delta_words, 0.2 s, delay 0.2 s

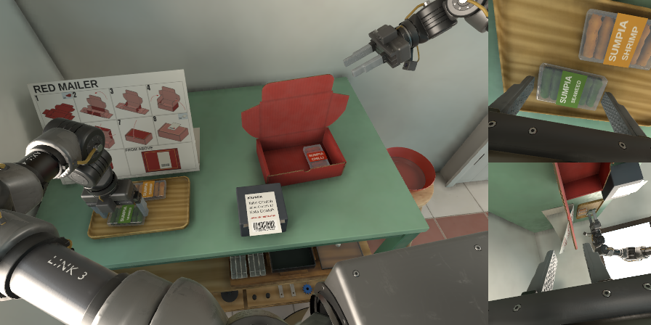R 265 438 659, -87 45 -19, 19 -4 -98, 40. L -353 673 374, 0 100 0, 100 0 3, 101. Base. Camera 706, -3 78 62, 100 4 0

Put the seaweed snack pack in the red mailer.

R right 1 tipaway 0 L right 1 down 4 tipaway 0 close 4 B500500500
